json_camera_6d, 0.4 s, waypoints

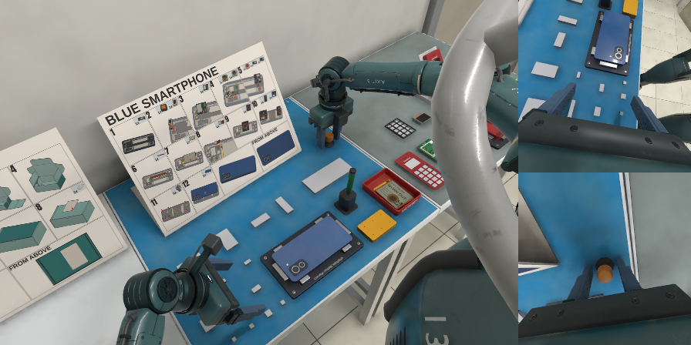R 189 -91 1011, 7 66 75, 81 -48 34, 45. L -34 214 695, 57 20 79, 58 58 -57, 100. Base. Camera 1525, -7 -66 -75
{"right": {"position": [0.189, -0.091, 1.011], "rotation": [-0.583, -0.582, 0.567, 0.810, -0.475, 0.345], "gripper": 0.045}, "left": {"position": [-0.034, 0.214, 0.695], "rotation": [0.579, -0.785, -0.218, 0.578, 0.584, -0.569], "gripper": 0.100}, "base": [0.000, 0.000, 0.000]}

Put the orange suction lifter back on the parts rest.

{"right": {"position": [0.187, -0.139, 0.952], "rotation": [-0.583, -0.583, 0.566, 0.810, -0.475, 0.345], "gripper": 0.045}, "left": {"position": [-0.037, 0.204, 0.670], "rotation": [0.579, -0.786, -0.217, 0.578, 0.583, -0.570], "gripper": 0.100}, "base": [0.000, 0.000, 0.000]}
